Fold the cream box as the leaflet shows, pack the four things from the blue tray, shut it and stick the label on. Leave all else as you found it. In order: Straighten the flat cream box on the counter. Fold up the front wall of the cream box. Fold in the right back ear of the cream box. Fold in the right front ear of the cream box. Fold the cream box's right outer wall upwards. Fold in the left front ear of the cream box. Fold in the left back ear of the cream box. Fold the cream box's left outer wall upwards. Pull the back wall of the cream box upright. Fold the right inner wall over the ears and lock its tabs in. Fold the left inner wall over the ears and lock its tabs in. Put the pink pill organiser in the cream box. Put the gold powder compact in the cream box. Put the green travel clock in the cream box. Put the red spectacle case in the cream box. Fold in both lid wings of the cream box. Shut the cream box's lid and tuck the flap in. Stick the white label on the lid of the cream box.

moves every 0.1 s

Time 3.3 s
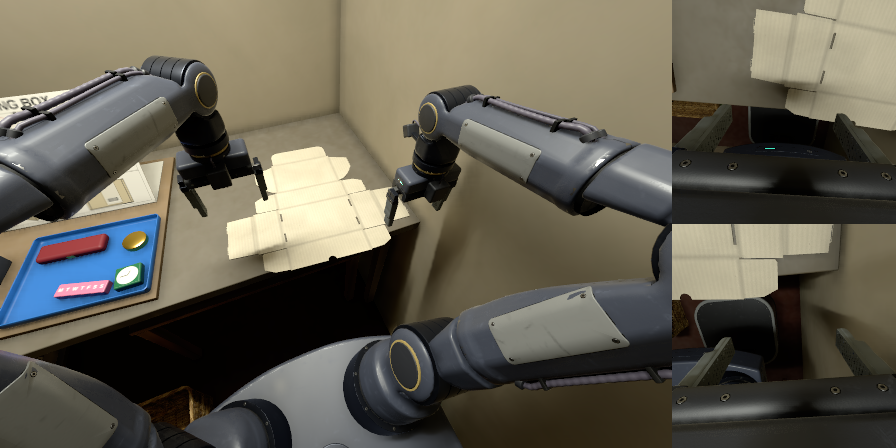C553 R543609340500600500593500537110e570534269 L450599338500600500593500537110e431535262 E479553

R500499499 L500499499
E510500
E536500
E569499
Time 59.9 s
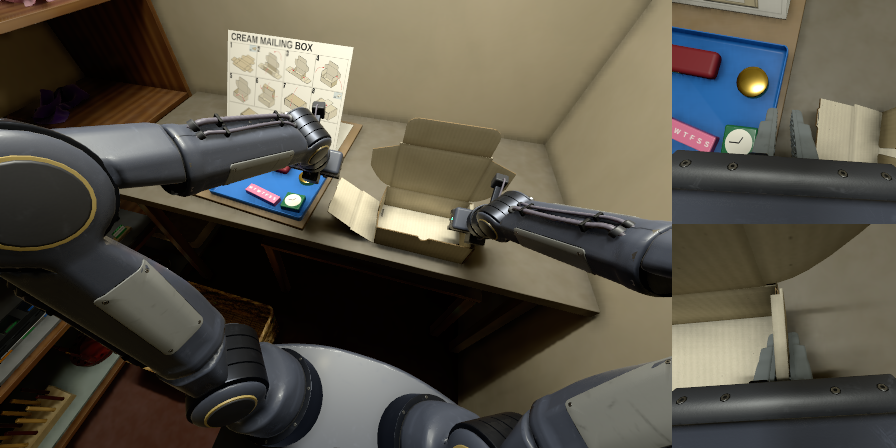C552 R582633351516584552596500471009e579535259 L490609376506582558597509477014e445531282 E516552

L486521507500500500540
L492521505500500500540
L498521503500500500537
L503521500
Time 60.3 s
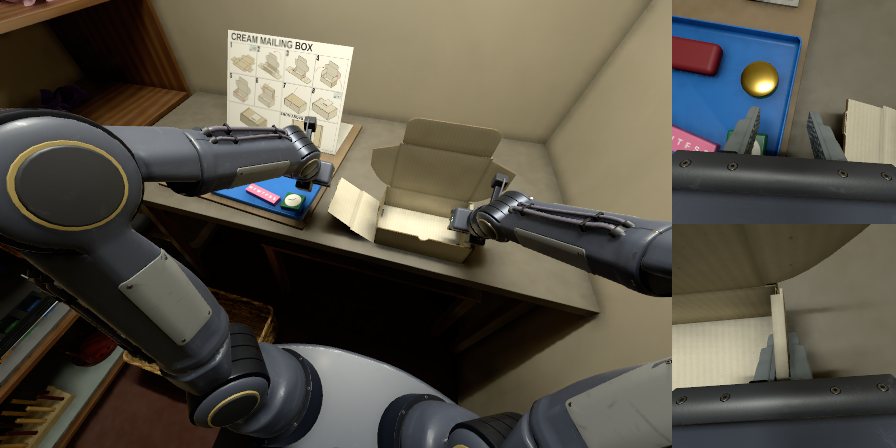C552 R582633351516584552596500471009e579535259 L487618378506582557597508477058e449532286 E516552

L509515497
L522488494499502497500
L535461491498505493500
L539459489498507491500
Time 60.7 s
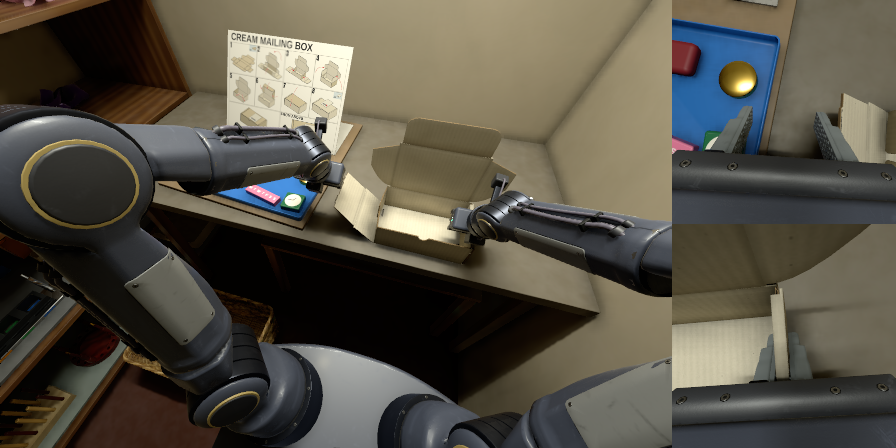C552 R582633351516584552596500471009e579535259 L496614376512582556597503474066e449532286 E516552

L539471490497507490500
L538483491497508489500
L538488491497508489500
L538493490497507491500
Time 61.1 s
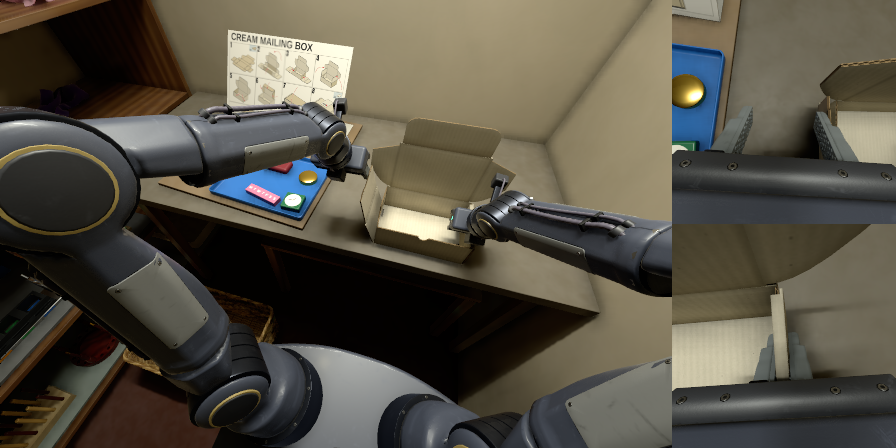C552 R582633351516584552596500471009e579535259 L513605373531581550592487464066e448532286 E516552

L539498489498506492500
L537504490498505494500
L531510491499503496500
L525516492
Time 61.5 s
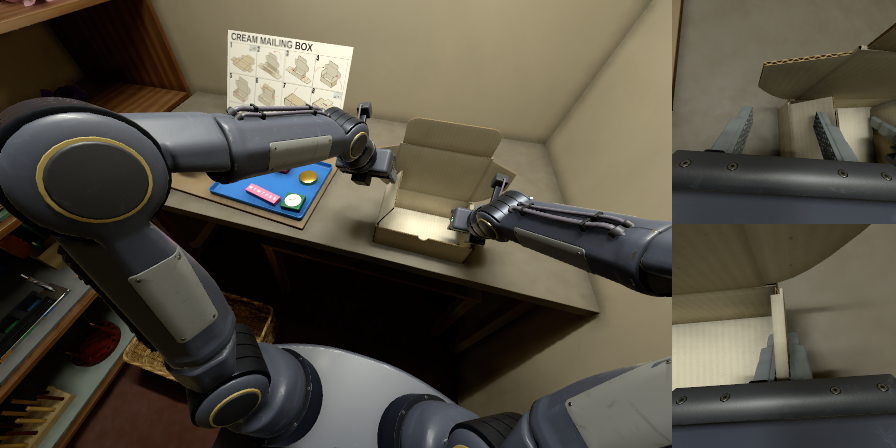C552 R582633351516584552596500471009e579535260 L528607369541579545588478458066e453532290 E516552

L520520492500500500500
L513522494501499503500
L507522495501498504500
L501521497501497504500
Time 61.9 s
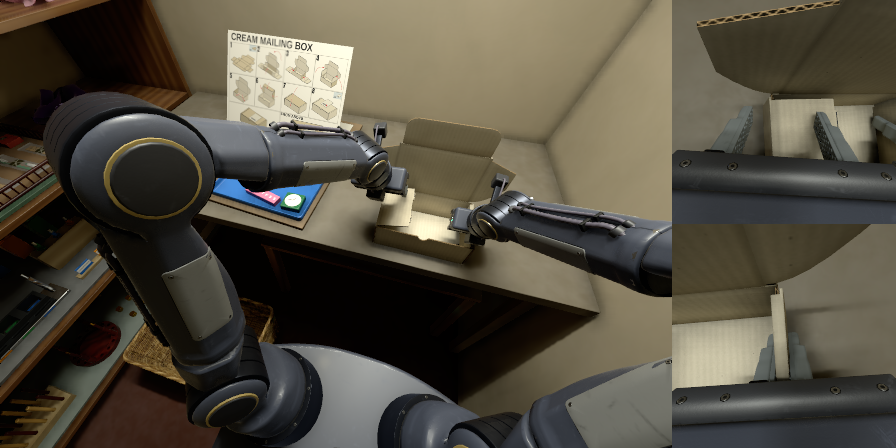C552 R582633351516584552596500471009e579535259 L535616367538580547589481459066e462533291 E516552

L497519498501496505500
L493516500502495507500
L490514500502495508500
L488512501501495508500
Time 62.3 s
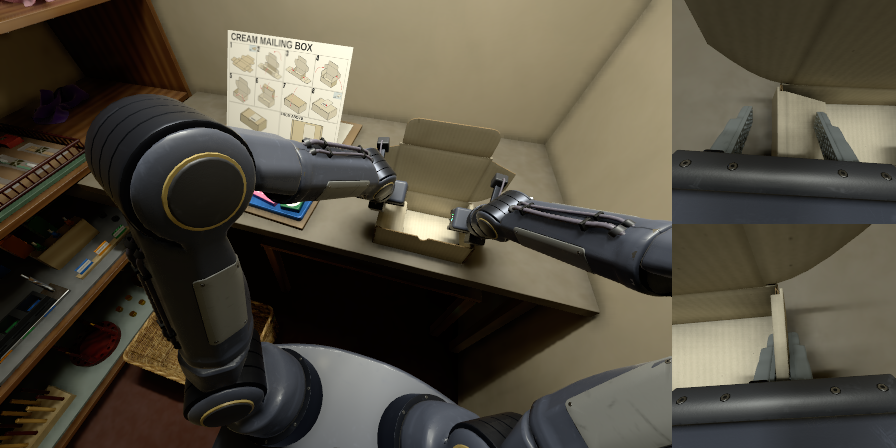C552 R582633351516584552596500471009e579535260 L532623367528581551593490465066e471533289 E516552

L487510501500495508500
L492511500501496507500
L497512499501497505500
L499508499
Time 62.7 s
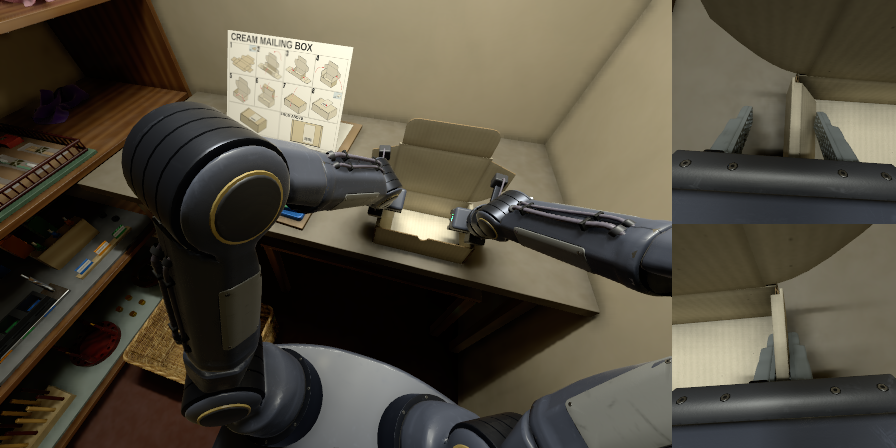C552 R582633351516584552596500471009e579535260 L530628367517583553596499471066e478534287 E516552

hold
hold
L499499499500500501460
L500499499500500500460
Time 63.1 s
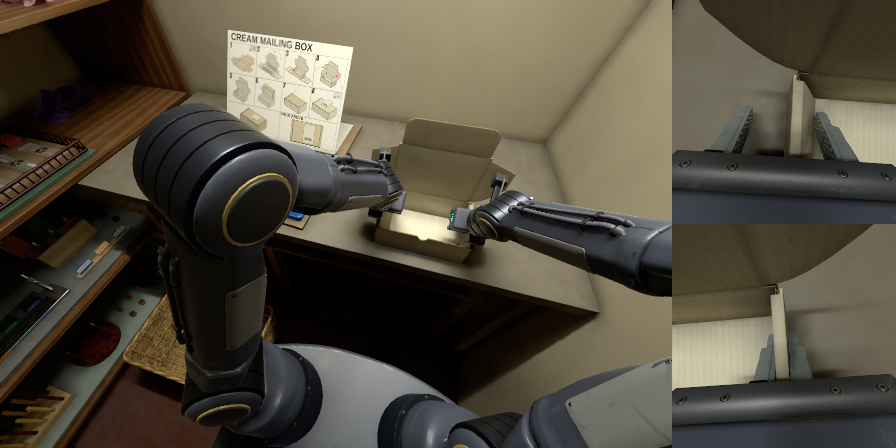C552 R582633351516584552596500471009e579535260 L530629367516583553596500471066e479534287 E516552

L501499499500500500460
L500498499
L500498499
L500498500501500500460
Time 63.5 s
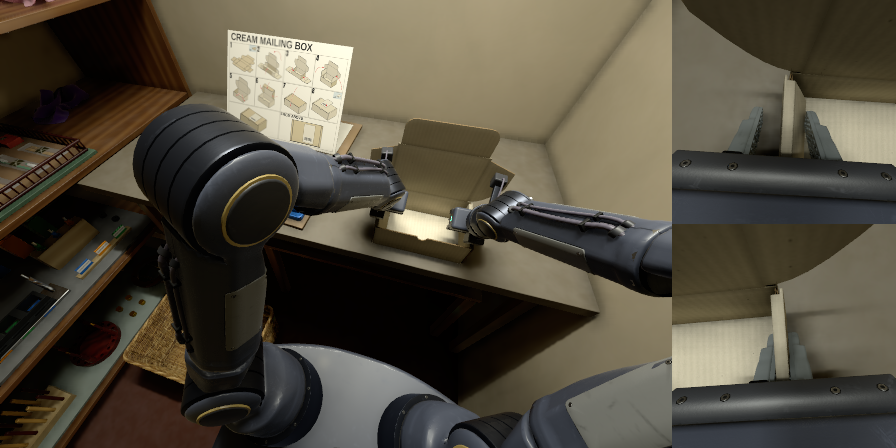C552 R581633351515583553596501472009e578535259 L531629366517583553596499471038e479534287 E516552

L498498501501499501462
L496499501500499501500
L497500500
R503500500
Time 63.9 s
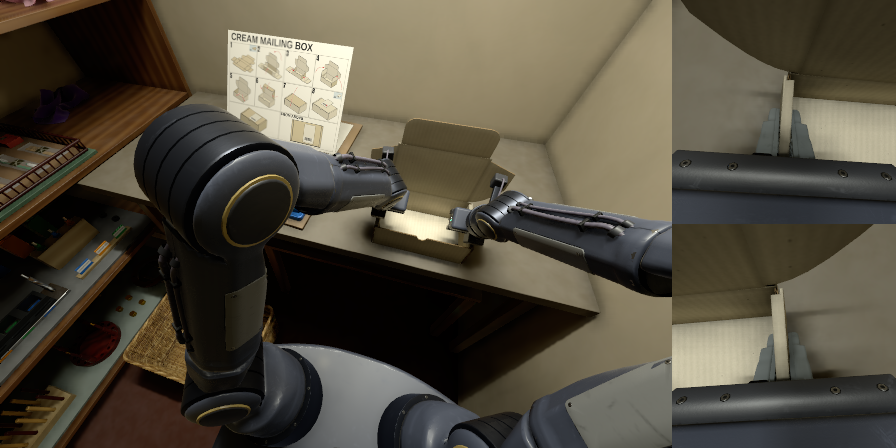C552 R582633351516584552596500471009e579535259 L531628366516583553596499472009e479534287 E516552

hold
hold
L501505499500500500508
L502510498
